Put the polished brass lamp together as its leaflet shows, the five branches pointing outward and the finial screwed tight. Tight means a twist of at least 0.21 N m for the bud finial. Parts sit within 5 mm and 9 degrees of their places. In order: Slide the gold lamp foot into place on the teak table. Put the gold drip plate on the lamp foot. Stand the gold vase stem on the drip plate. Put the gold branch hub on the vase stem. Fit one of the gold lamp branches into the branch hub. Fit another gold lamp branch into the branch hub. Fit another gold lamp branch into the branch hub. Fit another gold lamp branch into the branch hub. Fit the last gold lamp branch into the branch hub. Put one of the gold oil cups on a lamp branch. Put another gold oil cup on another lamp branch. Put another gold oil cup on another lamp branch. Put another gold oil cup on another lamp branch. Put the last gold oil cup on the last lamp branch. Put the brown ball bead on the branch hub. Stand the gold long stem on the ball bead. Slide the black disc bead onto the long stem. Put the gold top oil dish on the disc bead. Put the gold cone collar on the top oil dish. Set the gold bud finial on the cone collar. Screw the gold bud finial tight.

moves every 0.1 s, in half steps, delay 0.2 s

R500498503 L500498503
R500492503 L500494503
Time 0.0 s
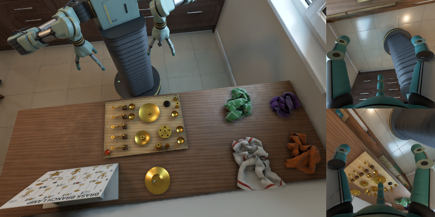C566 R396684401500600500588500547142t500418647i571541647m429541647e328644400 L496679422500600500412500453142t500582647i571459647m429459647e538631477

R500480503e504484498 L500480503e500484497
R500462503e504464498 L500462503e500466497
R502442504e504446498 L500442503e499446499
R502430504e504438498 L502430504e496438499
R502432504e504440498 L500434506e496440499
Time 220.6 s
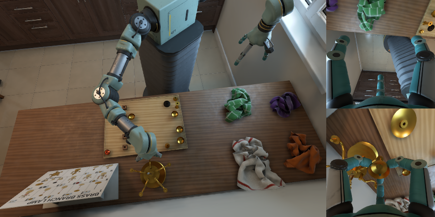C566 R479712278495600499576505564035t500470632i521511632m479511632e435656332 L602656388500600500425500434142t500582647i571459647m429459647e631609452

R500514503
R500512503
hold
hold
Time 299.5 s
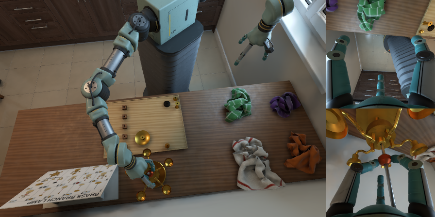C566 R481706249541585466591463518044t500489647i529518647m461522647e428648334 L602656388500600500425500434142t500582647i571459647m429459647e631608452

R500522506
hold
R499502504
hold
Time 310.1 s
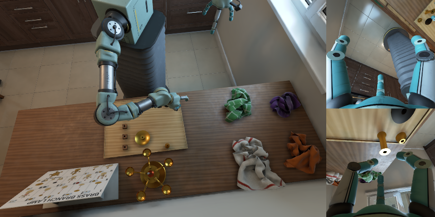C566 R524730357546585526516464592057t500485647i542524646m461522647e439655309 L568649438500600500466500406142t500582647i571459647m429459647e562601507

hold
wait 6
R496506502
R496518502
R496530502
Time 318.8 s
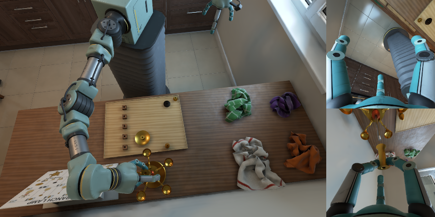C566 R484660250553585506549464580035t500491647i519511647m461522647e422629308 L568649438500600500466500406142t500582647i571459647m429459647e562601508

R496496507
hold
hold
hold
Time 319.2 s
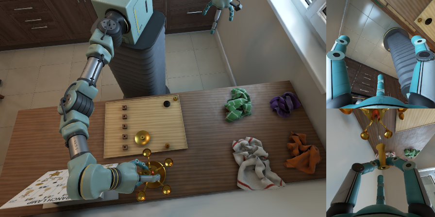C566 R484660251553585506549464580035t500491647i519511647m461522647e421629308 L568649438500600500466500406142t500582647i571459647m429459647e562601508

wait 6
R497504506497500503500
R499512507496500504500
R497518506
R499520504
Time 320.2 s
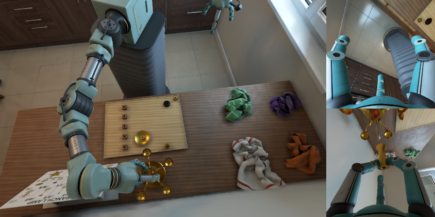C566 R484661251552585506549465580035t500491647i519511647m461522647e421629308 L568649438500600500466500406142t500582647i571459647m429459647e562601508

R499520504
R499522504
R499522504
R497522506
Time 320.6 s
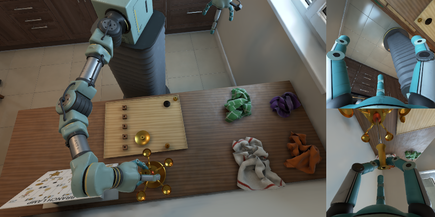C566 R484665251551586505549466580035t500491647i519511647m461522647e419630308 L568649438500600500466500406142t500582647i571459647m429459647e562601508

R497520506
R497520506
R497520503
R497518503
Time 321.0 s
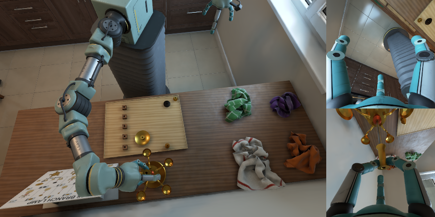C566 R484669251551586505549466580035t500491647i519511647m461522647e418630308 L568649438500600500466500406142t500582647i571459647m429459647e562601508

hold
R497506506
Rt500500501i499497500
Ri498497499
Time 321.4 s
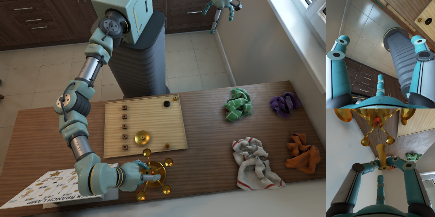C566 R484672251551586505549466580034t500492646i519512647m461522647e418630308 L568649438500600500466500406142t500582647i571459647m429459647e562601508

Rt500502500i497496498
Rt500505498i495495497
Rt500507496i493495496
R499496504t500508495i491495496
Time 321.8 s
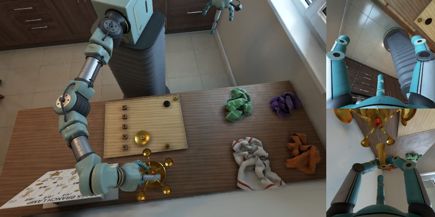C566 R484672251551586505549466580036t500490648i520511647m461522647e417630309 L568649438500600500466500406142t500582647i571459647m429459647e562601508

R499506504
R499520504
R497542503t500499501i497497499
R497558503t500498502i496495499
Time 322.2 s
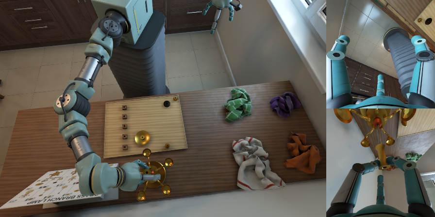C566 R484673251551586505549466580034t500493646i520512647m461522647e417630309 L568649438500600500466500406142t500582647i571459647m429459647e562601508

R497576503i495493498
R497584506t500501500i493493497
R497582506t500505497i492493496
R496572504t500508495i490494495
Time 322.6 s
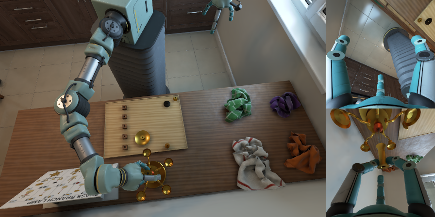C566 R484683251551586505549466580036t500489649i520510647m461522647e417632309 L568649438500600500466500406142t500582647i571459647m429459647e562601508

R497554503
R497538503t500503499i498501499
R499526504t500504499
R497518506t500505499i497498499
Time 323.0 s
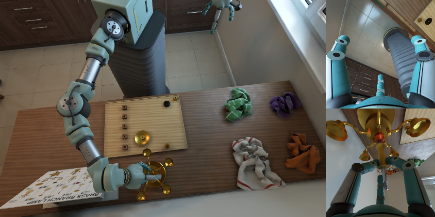C566 R484695251551586505549466580035t500491647i519511647m461522647e418634309 L568649438500600500466500406142t500582647i571459647m429459647e562601508

Rt500506498i495496498
R497502506t500507497i494494497
Rt500507496i493493496
hold
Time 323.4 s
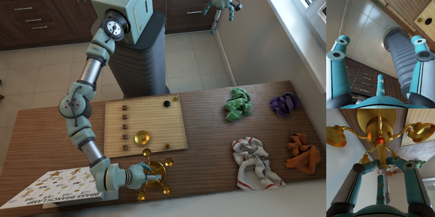C566 R484698251551586505549466580035t500492647i520512647m461522647e418635308 L568649438500600500466500406142t500582647i571459647m429459647e562601508

hold
Rt500491499i509505500
Rt500492499i508505500
Rt500492498i508505500
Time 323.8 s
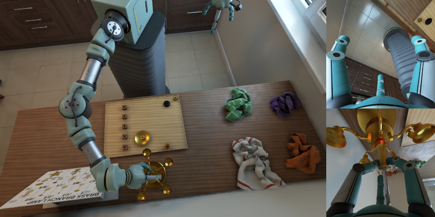C566 R484698251551586505549466580035t500492647i519512647m461522647e418635308 L568649438500600500466500406142t500582647i571459647m429459647e562601508

Rt500495500i510506500
Rt500499501i510505500
Rt500501502i510505500
Rt500502501
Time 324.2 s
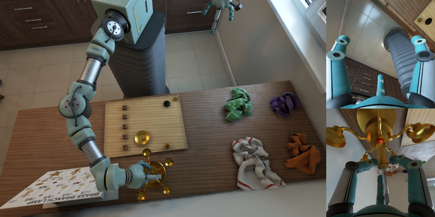C566 R484698251551586505549466580050t500482645i530518647m461522647e418635308 L568649438500600500466500406142t500582647i571459647m429459647e562601508

Rt500502500
hold
R499496504
hold
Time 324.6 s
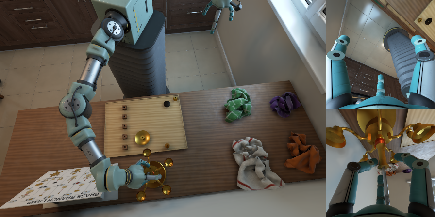C566 R484698251551586505549466580054t500485647i538522647m461522647e418635308 L568649438500600500466500406142t500582647i571459647m429459647e562601508

Ri501500500
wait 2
R498494496t500472500i499500500m501500500
R498490490
R491478489t500478499
R478466494t500492499
R456452495
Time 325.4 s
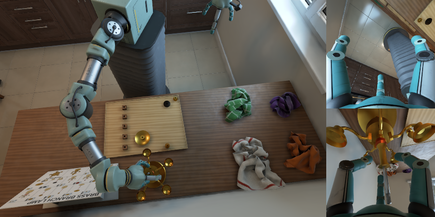C566 R484698249551586505549466580070t500460647i538522647m461523647e420636308 L568649438500600500466500406142t500582647i571459647m429459647e562601508

R435444498
R406448499
R386456504497498500500
R380468526493492505500e419450527
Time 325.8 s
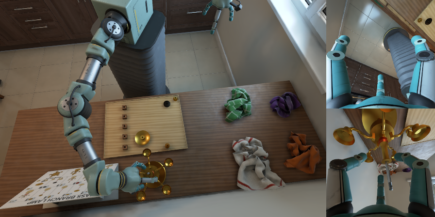C566 R477691248551586505549466580073t500456646i538522647m461523647e415631309 L568649438500600500466500406142t500582647i571459647m429459647e562601508

R392480553489484509500
R432496590486476512500
R473514619482468514500
R517524634482466514500
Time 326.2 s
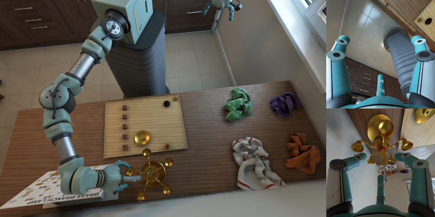C566 R459686252548587504546471584073t500456646i538522647m461523647e400622315 L568649438500600500466500406142t500582647i571459647m429459647e562601508

R541528637484464515500
R553530635487466515500 L500498503
R559532632487466515500
R559532632487466515500e508492497
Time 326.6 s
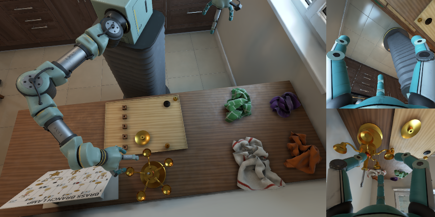C566 R461690272540591503531483593073t500456646i538522647m461523647e392614321 L568649438500600500466500406142t500582647i571459647m429459647e562601508

R559534632487464515500
R557534630488464513500
R559536629488464513500
R559538629488466513500
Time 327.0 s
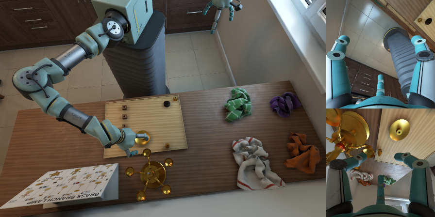C566 R470697293531595503514493599073t500456646i538522647m461523647e394613320 L568649438500600500466500406142t500582647i571459647m429459647e562601508

R560542627489466515500
R559544626491464513500
R559544626492464515500
R557546625492464515500
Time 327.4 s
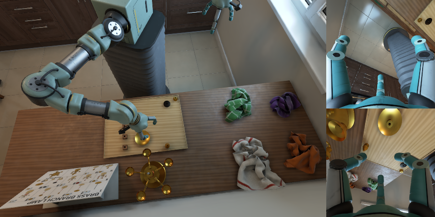C566 R479704313523597502495499600073t500456646i538522647m461522647e402619314 L568649438500600500466500406142t500582647i571459647m429459647e562601508

R557546627492464515500
R559546626492464515500
R559544626494464516500e638632487
R557546625495464514500e650624504
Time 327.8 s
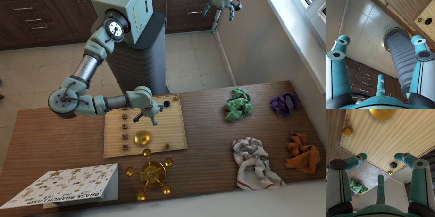C566 R489712333514599502474502597073t500456646i538522647m461522647e418638309 L568649438500600500466500406142t500582647i571459647m429459647e562601508

R556548623495466514500e656608515
R551558614496468513500e646598527
R543568598496472513500e626590536
R532580575498478509500
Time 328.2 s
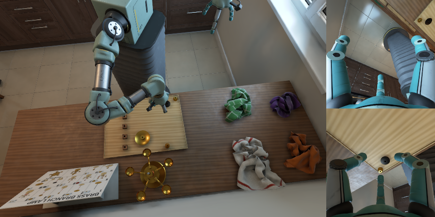C566 R498720353506600501456502590073t500456646i538522647m461522647e442656310 L568649438500600500466500406142t500582647i571459647m429459647e562601508

R521586554499484507500
R511586532
R505580518
R500562508
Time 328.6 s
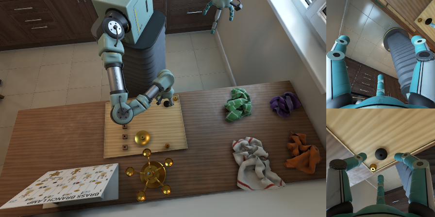C566 R503733364500600500445500584073t500456646i538522647m461522647e454668316 L568649438500600500466500406142t500582647i571459647m429459647e562601508

R499544504
R499524501
R499510501
hold
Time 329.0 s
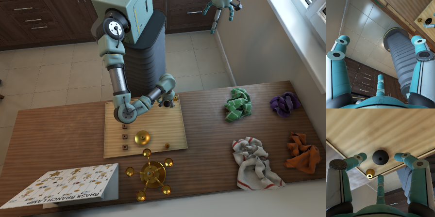C566 R504743366500600500444500583073t500456646i538522647m461522647e454673318 L568649438500600500466500406142t500582647i571459647m429459647e562601508

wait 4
R497498500
R499498499
hold
hold
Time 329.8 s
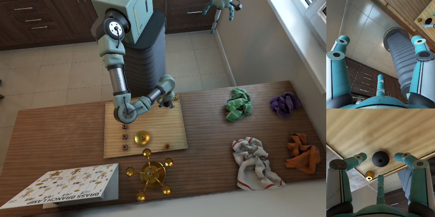C566 R504744366500600500444500583073t500456646i538522647m461522647e453673318 L568649438500600500466500406142t500582647i571459647m429459647e562601508

hold
hold
Re517484494
Re526468489
Re538454485
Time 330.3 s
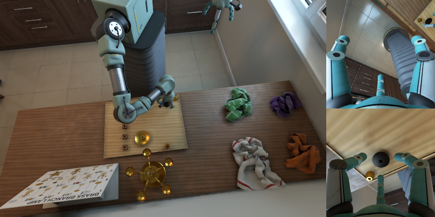C566 R504744365500600500444500583073t500456646i538522647m461522647e453673318 L568649438500600500466500406142t500582647i571459647m429459647e562601508

Re538450485
Re539448487
Re539450490
Re542450492
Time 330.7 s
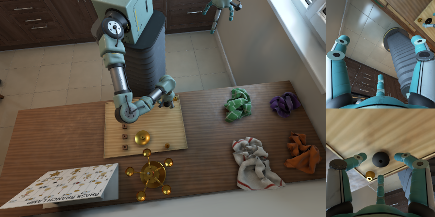C566 R504744365500600500444500583073t500456646i538522647m461522647e459665315 L568649438500600500466500406142t500582647i571459647m429459647e562601507

Re542452495
Re545450498
Re545446498
Re548448503
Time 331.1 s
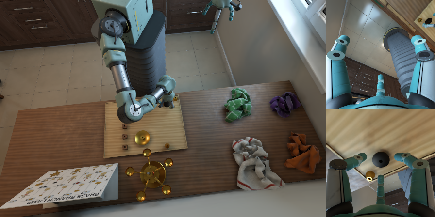C566 R504744365500600500444500583073t500456646i538522647m461522647e465657314 L568649438500600500466500406142t500582647i571459647m429459647e562601507

Re547450505
hold
hold
hold
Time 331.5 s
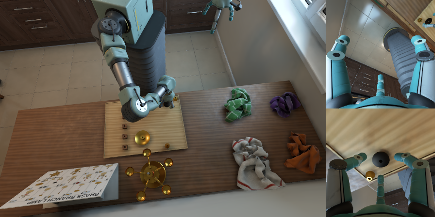C566 R504744365500600500444500583073t500456646i538522647m461522647e472649314 L568649438500600500466500406142t500582647i571459647m429459647e562601508

hold
R499498501t500501499i499499499
R499506501500498500500t500506494i496497494m504497495
R496518502
R496530502t500505494i497498494m504497494
